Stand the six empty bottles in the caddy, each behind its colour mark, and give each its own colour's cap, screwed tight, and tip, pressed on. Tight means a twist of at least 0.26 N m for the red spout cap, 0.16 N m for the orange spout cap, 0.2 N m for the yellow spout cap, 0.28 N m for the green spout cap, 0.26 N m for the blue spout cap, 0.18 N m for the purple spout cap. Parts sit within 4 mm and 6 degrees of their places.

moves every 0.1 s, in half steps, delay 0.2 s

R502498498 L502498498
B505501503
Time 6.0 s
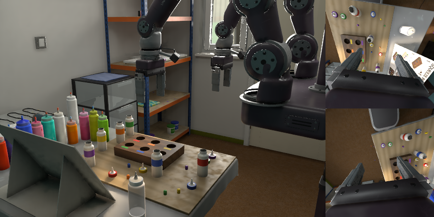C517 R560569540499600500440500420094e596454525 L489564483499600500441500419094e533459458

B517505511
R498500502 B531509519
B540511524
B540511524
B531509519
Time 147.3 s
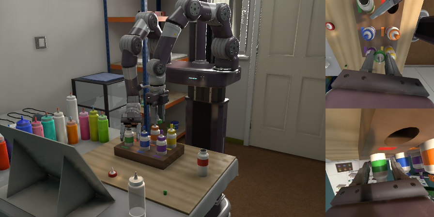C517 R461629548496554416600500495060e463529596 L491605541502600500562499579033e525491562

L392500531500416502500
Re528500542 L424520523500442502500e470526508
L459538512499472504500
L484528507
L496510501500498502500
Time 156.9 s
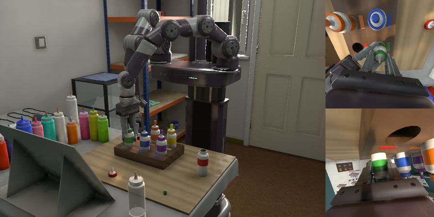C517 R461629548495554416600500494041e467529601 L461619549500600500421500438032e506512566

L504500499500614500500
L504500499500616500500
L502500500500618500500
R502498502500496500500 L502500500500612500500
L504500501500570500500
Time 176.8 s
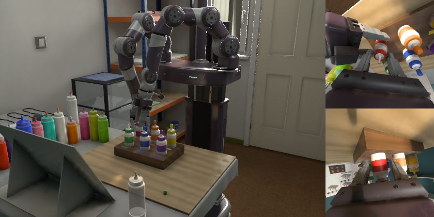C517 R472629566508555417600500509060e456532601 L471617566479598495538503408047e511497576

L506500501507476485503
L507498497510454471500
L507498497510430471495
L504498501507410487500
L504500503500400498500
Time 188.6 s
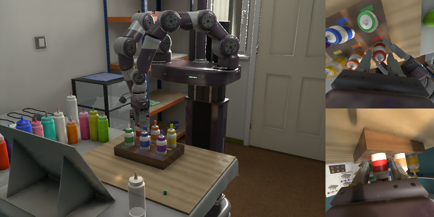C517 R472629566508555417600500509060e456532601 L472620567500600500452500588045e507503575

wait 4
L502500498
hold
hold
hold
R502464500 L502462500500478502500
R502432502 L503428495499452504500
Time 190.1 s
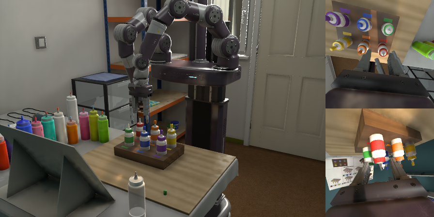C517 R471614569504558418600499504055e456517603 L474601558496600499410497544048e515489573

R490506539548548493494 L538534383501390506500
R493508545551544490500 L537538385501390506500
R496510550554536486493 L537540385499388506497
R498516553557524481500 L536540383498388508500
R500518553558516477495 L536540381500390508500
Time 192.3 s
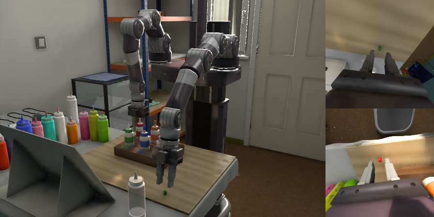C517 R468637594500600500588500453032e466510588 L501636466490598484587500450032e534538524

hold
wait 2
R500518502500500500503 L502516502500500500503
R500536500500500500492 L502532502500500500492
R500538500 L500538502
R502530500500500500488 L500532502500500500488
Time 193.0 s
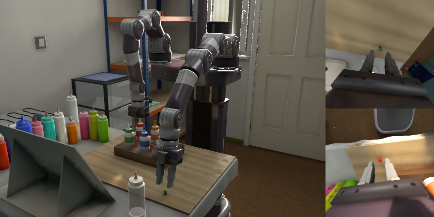C517 R468638594500600500588500453034e465512587 L501637466490598484587500450035e534540524

R502518502 L502518502
R500506502 L502506502
hold
hold
R502500500500500500481 L502498502498500500481
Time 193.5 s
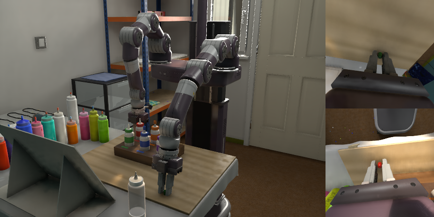C517 R468645594500600500588500453019e465519586 L500645466491598484587500450019e535548525

hold
hold
hold
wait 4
R500464500
R501428494498498500500
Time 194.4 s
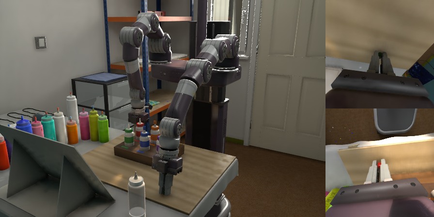C517 R468646593500600501588500453011e465519586 L501645466491598483587500450011e534548525

R505404475500494500500
R507394455500488500500
R511392437500484500500
R513396427502482500500
R513398425502484498500
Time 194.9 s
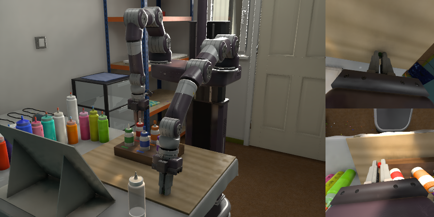C517 R469623586500600499591500458011e470500589 L501645466491598483587500450011e534548525

R512408431500486498500
R511450447500490498500
R507494465500494500500
R504510482
hold
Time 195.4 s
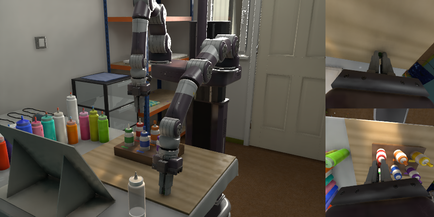C517 R472603569500600500595500470011e480481594 L501645466491598483587500450011e534548525

R500498502
hold
hold
hold
R500514500
R500530500
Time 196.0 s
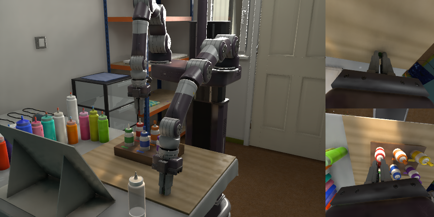C517 R473605568500600500596500471011e480483592 L501645466491598483587500450011e534548525

R500530500
R500520500
R500516502
R501516504
R501514504
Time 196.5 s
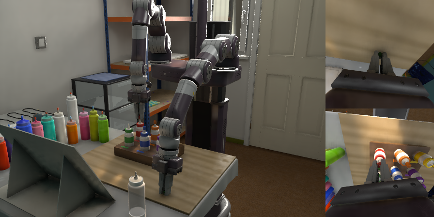C517 R472611567500600500596500471011e479488589 L500645466491598483587500450011e534548525

R500512502
R500512502
hold
hold
R499498504
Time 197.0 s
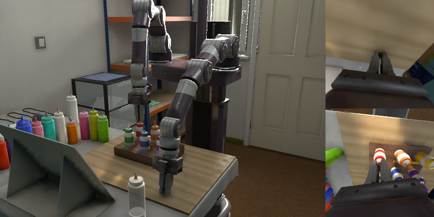C517 R472613567500600500596500471011e479490587 L501645466491598483587500450011e534548525

R499486504
R500486502
hold
R502496502
hold
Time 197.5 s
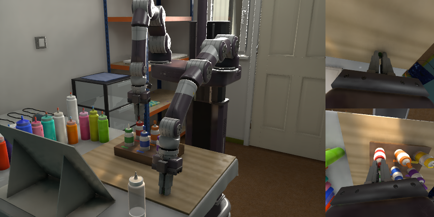C517 R472611567500600500596500471011e479488588 L500645466491598483587500450011e534548525

hold
R502506502
R502512502
R500508502
R500502502500500500515
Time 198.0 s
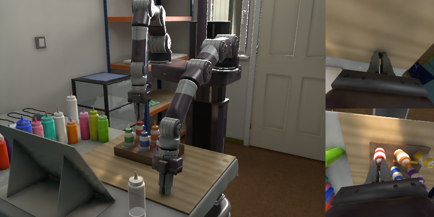C517 R472611567500600500596500471011e479488588 L501645466491598483587500450011e534548525

hold
hold
hold
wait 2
R497466504 L495468513500502500500
R491436506500504500518 L488440530500506500500
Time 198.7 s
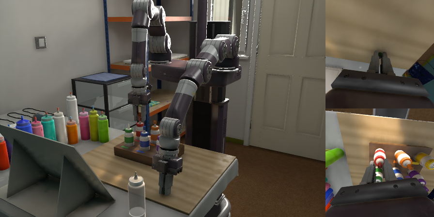C517 R472613567500600500596500471026e479490588 L501645466491598483587500450011e534548525

R467420522500514500500 L473434564502512500500
R440418537500524500538 L459442592502518500500
R419428547500532500500 L450444604502520498500
R408440553500536500523 L448446606502522498500
R405448554502538500500 L450450604502522498500
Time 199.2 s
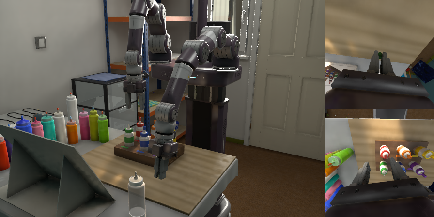C517 R466597571500600500592500462069e477477598 L495633478489598483582500443011e530527529

R412456550502536500500 L452450605502524500500
R440490537502526500500 L453448603502524500500
R467520520502514502500 L453448603502524500500
R488520510504506503500 L452450605504526499500
R497506504 L452450605504526499500
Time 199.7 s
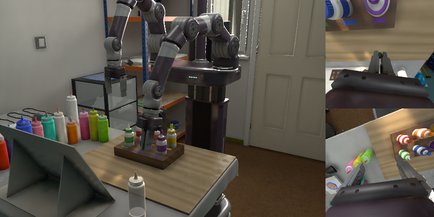C517 R443586584501600499576498435092e467470612 L481619506486598486568499427011e521508543

R502500500500500502500 L452448605502526500500
L452448605502528500500
L451450602502528500500
L454458597502526500500
R502498500 L470490569502518500500
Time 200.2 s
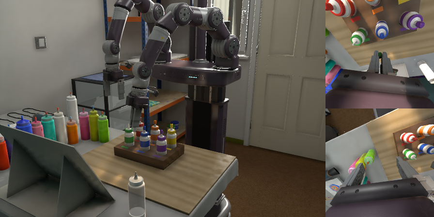C517 R441589585500600500574500433092e465472611 L468605534483598490548499412011e516495561

L486522538502510500500
L494522517
hold
hold
L504498501
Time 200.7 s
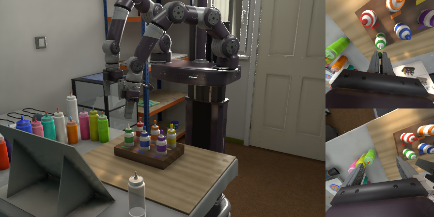C517 R441589585500600500574500433092e465472611 L460604549482598493535500406011e513494569

hold
hold
R502498500 L502498498
L502498498
hold
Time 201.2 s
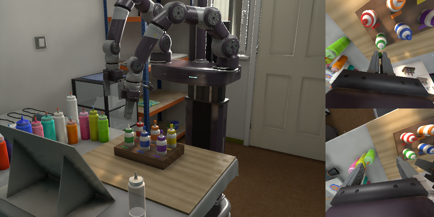C517 R441589585500600500574500433092e465472611 L460604549482598493535500406011e513494569

hold
L504514499
L504530499
L504532499
L502522500
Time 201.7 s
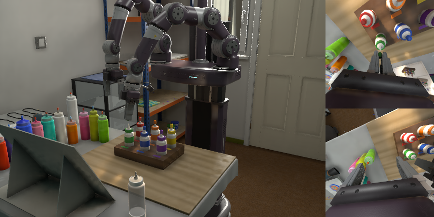C517 R441589585500600500574500433092e465472611 L460606549482598493535500406011e512495569

L502516500
L502514500
L504514501
L504514503
hold
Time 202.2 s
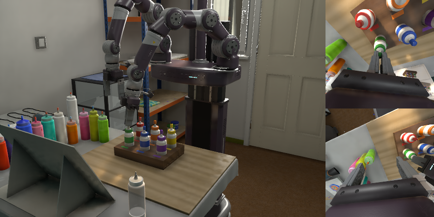C517 R441589585500600500574500433092e465472611 L460612548482598493535500406011e510500568

hold
hold
L506498501
L506486501
L502484500
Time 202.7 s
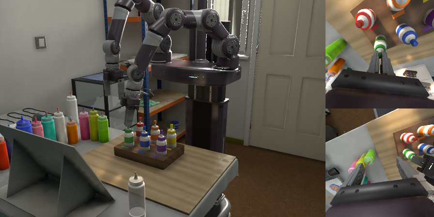C517 R441589585500600500574500433092e465472611 L460612549482598493535500406011e510501568

hold
hold
hold
hold
L502506498
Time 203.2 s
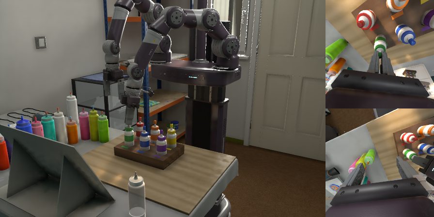C517 R441589585500600500574500433092e465472611 L460610549482598493535500406011e511499568

L502510500
L502508500
L504502501500500500515
L504500501
hold
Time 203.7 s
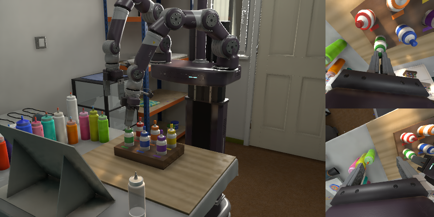C517 R441589585500600500574500433092e465472611 L460612549482598493535500406011e510500568

hold
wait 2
L506466499500500498500
L517436495501498494514
L549428481504490493500
L580436467504484493518
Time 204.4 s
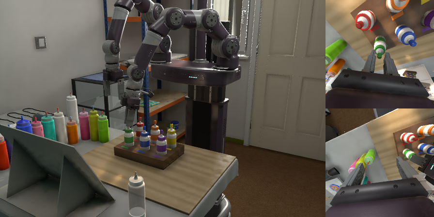C517 R441589585500600500574500433092e465472611 L461610549483598494535500406026e511498568

L602454457504480491500
L613470453504476491518
L616476452506472491500
L616476452506470489517
L615478454506468489500
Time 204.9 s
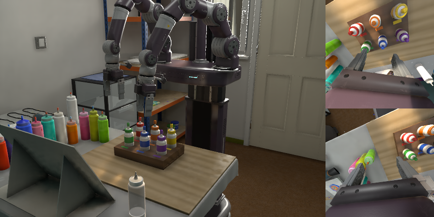C517 R441589585500600500574500433092e465472611 L482596539490599495549500413076e524483564

L608484459506470491500
L577508471504478491500
L542530486504488493500
L515526495
hold
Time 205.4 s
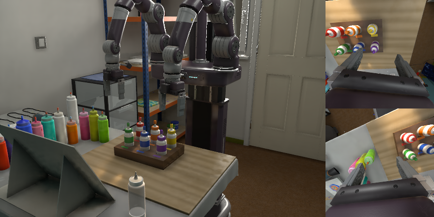C517 R442589585500600500574500433092e465472611 L509592528498600499570501429093e538478556

hold
L504498503
hold
hold
hold
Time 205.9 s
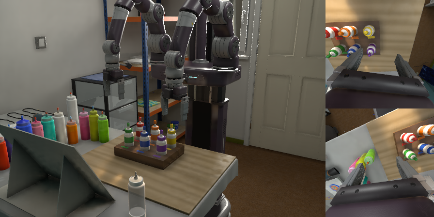C517 R441589585500600500574500433092e465472611 L511596527500600500571500430093e537480554

hold
hold
hold
hold
hold
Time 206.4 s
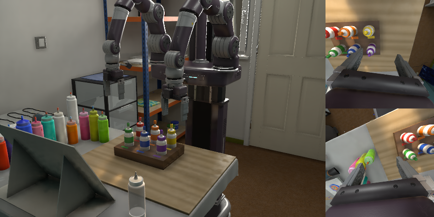C517 R441589585500600500574500433092e465472611 L511596527500600500571500430093e537480554

hold
hold
hold
hold
hold
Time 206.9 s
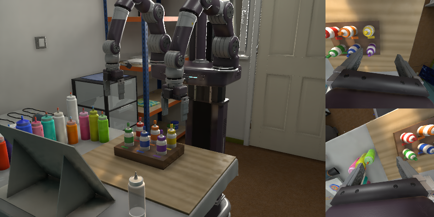C517 R441589585500600500574500433092e465472611 L511596527500600500571500430093e537480554

done
